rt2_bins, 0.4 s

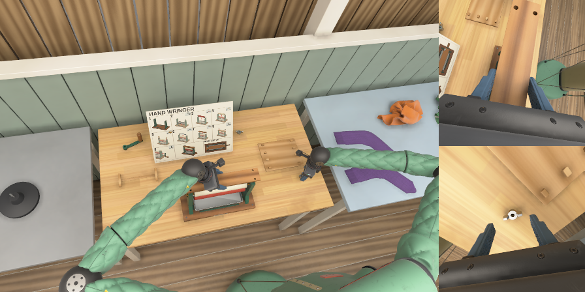R 627 -283 60, 0 0 -100, 78 -63 0, 66. L 623 190 261, -4 -60 -80, -100 6 0, 57. Base. Camera 222 437 1462, 42 -21 -89, -27 -96 10

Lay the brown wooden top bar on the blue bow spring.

0 128 128 128 128 128 128 103 128 128 121 128 128 128 159 128 128 128
